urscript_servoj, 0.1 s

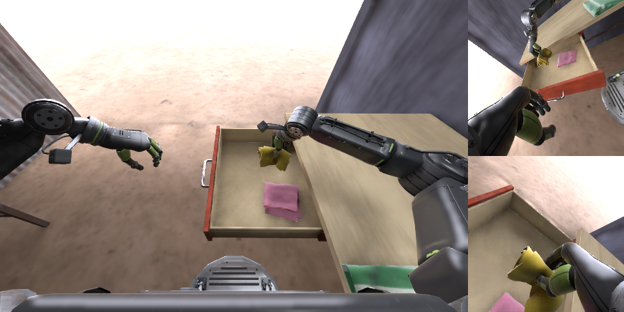R joints 73 43 -77 103 54 -79 59, 527 -168 814, -14 0 -99, 99 0 -14, 12, tips 21 34 124, 20 63 126, 4 58 126, -12 54 120, -28 54 109. L joints 50 74 -38 116 104 -73 -30, 397 266 900, 1 -1 -100, -41 91 -1, 27, tips 15 -25 124, 21 -68 126, 4 -68 125, -13 -69 122, -28 -71 110. Torso joints 312. Base. Head 0 49. Camera 100 1 1278, 66 0 -75, 0 -100 0
servoj([1.2808, 0.7503, -1.3406, 1.7931, 0.9353, -1.3757, 1.0373]) # right
rq_move(224) # right
set_thumb([0.021, 0.034, 0.124]) # right
set_index([0.020, 0.063, 0.126]) # right
set_middle([0.004, 0.058, 0.126]) # right
set_ring([-0.012, 0.054, 0.120]) # right
set_little([-0.028, 0.054, 0.109]) # right
servoj([0.8646, 1.2896, -0.6640, 2.0237, 1.8136, -1.2679, -0.5169]) # left
rq_move(182) # left
set_thumb([0.015, -0.025, 0.124]) # left
set_index([0.021, -0.068, 0.126]) # left
set_middle([0.004, -0.068, 0.125]) # left
set_ring([-0.013, -0.069, 0.122]) # left
set_little([-0.028, -0.071, 0.110]) # left
set_torso([0.312])
set_base([0.000, 0.000, 0.0000])
set_head([-0.0002, 0.8497])

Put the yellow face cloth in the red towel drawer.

servoj([1.2588, 0.7168, -1.3479, 1.7079, 0.9692, -1.3622, 0.9899]) # right
rq_move(254) # right
set_thumb([0.020, 0.068, 0.108]) # right
set_index([0.020, 0.040, 0.117]) # right
set_middle([0.005, 0.048, 0.121]) # right
set_ring([-0.012, 0.052, 0.120]) # right
set_index([0.021, -0.069, 0.125]) # left
set_base([0.000, 0.000, 0.0004])
